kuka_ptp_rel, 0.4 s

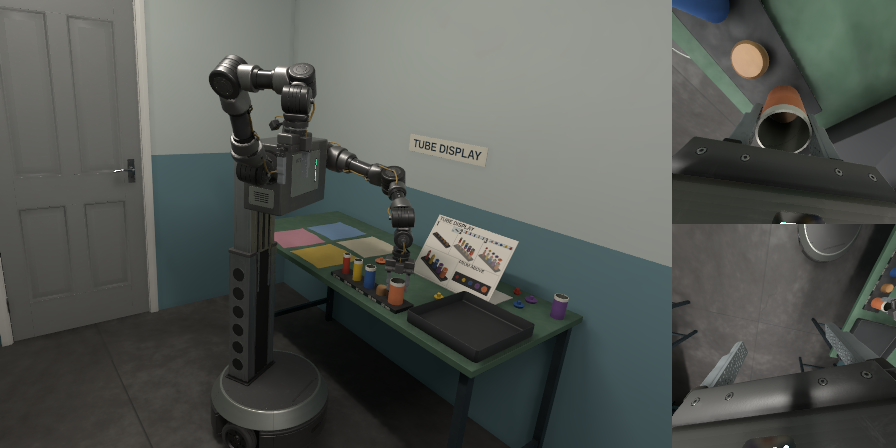R joints -6 147 8 96 -79 55 109, 385 -503 1372, 0 0 -100, 0 100 0, 110. L joints 84 -6 -116 60 -65 7 86, 564 13 881, 0 0 -100, 96 29 0, 58. Torso joints 824. Base. Camera 1057 -1593 1636, -42 86 -30, 89 46 7

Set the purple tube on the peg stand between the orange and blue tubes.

R: PTP_REL {A1 0.07, A2 -0.03, A3 -0.02, A4 0.05, A5 -0.01, A6 -0.02, A7 0.00}
L: PTP_REL {A1 0.01, A2 0.05, A3 0.04, A4 0.07, A5 0.01, A6 0.02, A7 0.01}
L: GRIP(88.4)
